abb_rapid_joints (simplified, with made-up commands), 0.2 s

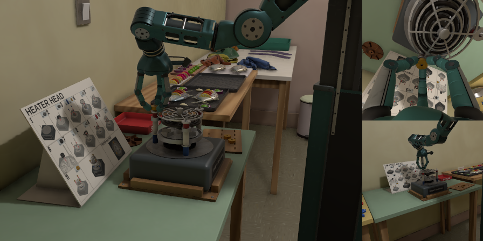R joints 64 39 60 -40 -103 -88, 239 -474 204, 1 0 -100, 96 28 1, 20, tips 0 -19 152, 15 9 152, -16 9 152. Torso joints 839. Base. Camera 1165 191 517, -81 -51 -30, -53 85 1
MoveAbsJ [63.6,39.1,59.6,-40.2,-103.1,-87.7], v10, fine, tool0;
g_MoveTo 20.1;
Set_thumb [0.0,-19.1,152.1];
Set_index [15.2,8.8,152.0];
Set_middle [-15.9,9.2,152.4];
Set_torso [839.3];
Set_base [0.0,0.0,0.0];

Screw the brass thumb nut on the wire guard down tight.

MoveAbsJ [65.0,47.2,43.6,-34.8,-112.1,-62.8], v400, fine, tool0;
g_MoveTo 5.1;
Set_thumb [0.0,-9.5,148.2];
Set_index [4.9,2.4,146.7];
Set_middle [-3.9,1.7,146.5];
Set_base [-0.1,0.0,0.0];
